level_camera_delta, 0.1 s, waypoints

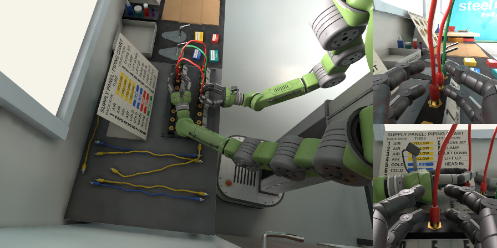R 104 900 528, -99 -7 10, 10 -1 100, 23, tips 19 -20 147, 18 20 146, -18 21 147, -18 -21 147. L -13 897 618, -14 -4 99, 99 2 14, 24, tips 18 19 147, 18 -20 146, -18 -20 147, -18 20 147. Base. Camera 1776, 3 92 39, 100 -3 0

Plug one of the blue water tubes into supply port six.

R521499494501500501498t500501500i500499500m500499501r500501501 L503501482500500500499t500500500i500501500m500501500r500498500 B500500499
